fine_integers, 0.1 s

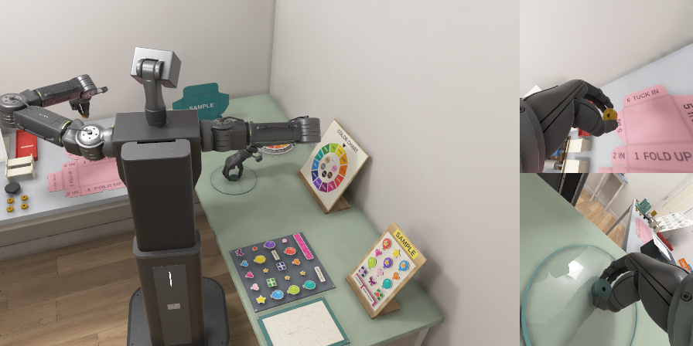R 265 -276 10, -1 -1 -100, -11 99 -1, 27, tips 13 17 105, 20 56 105, 5 57 105, -8 33 50, -18 33 45. L 519 321 198, 0 0 -100, -82 -57 0, 18, tips 12 -24 104, 20 -53 105, 5 -55 105, -9 -36 47, -18 -35 43. Base. Camera -1215 -85 1265, 76 -16 -64, -16 -99 5
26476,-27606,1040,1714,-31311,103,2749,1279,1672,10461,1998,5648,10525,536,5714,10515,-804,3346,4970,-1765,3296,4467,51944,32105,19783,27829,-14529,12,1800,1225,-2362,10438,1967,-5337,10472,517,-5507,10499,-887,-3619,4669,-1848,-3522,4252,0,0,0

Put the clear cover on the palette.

26583,-27829,2785,1441,-31312,97,1281,1380,3203,10144,1891,4950,10387,521,4990,10296,-807,3451,4795,-1766,3398,4390,51961,32085,19792,27831,-14532,7,303,1194,-3561,10089,1926,-4834,10369,534,-4761,10177,-860,-3602,4653,-1815,-3523,4249,2,-9,1
